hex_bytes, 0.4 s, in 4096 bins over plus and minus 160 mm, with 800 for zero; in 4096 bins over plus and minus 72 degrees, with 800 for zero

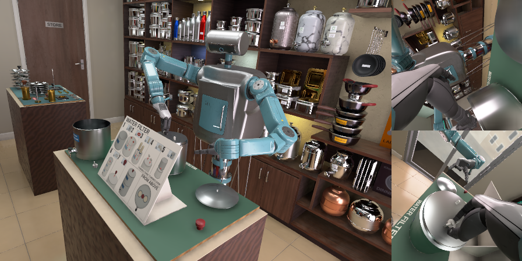R -121 436 1176, 0 100 0, 47 0 -88, 9, tips 14 29 124, 15 61 125, 7 45 63. L 77 437 1001, -71 37 60, -66 -3 -75, 71, tips 16 12 123, 15 -105 124, 6 -44 74. Base. Camera 632, 2 34 94, 100 -7 0

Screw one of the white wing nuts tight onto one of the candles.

8007FC7AF804802759E107EA7808157F187281C800800800800800800800800800427800800800800800800800800800800800800
